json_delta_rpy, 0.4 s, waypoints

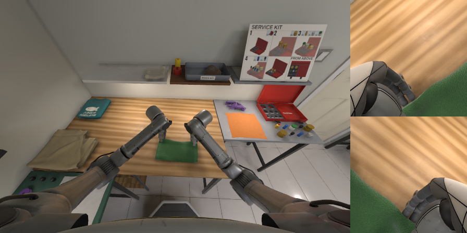R 520 -122 47, -50 5 -86, 86 -3 -50, 30, tips 15 27 134, 25 74 135, 6 74 135, -11 74 132. L 550 86 47, -50 3 -87, -86 13 50, 31, tips 15 -27 134, 25 -74 135, 6 -74 135, -11 -74 131. Base. Head 0 48. Camera 135 0 737, 67 0 -75, 0 -100 0

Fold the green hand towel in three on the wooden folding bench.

{"right": {"position": {"x": 8.8, "y": -7.0, "z": 38.1}, "rotation": {"roll": 0.2, "pitch": -0.6, "yaw": 0.0}, "grip": 0.30, "thumb": {"thumb_x": 0.2, "thumb_y": 0.1, "thumb_z": 0.0}, "index": {"index_x": 0.1, "index_y": 0.2, "index_z": -0.2}, "middle": {"middle_x": 0.0, "middle_y": -0.1, "middle_z": 0.0}, "ring": {"ring_x": 0.0, "ring_y": 0.1, "ring_z": 0.0}}, "left": {"position": {"x": 10.0, "y": 5.2, "z": 38.4}, "rotation": {"roll": -0.2, "pitch": -0.6, "yaw": -0.2}, "thumb": {"thumb_x": 0.2, "thumb_y": -0.1, "thumb_z": 0.0}, "index": {"index_x": 0.0, "index_y": 0.1, "index_z": 0.0}, "middle": {"middle_x": 0.0, "middle_y": -0.4, "middle_z": -0.2}, "ring": {"ring_x": 0.1, "ring_y": 0.7, "ring_z": -0.4}}}
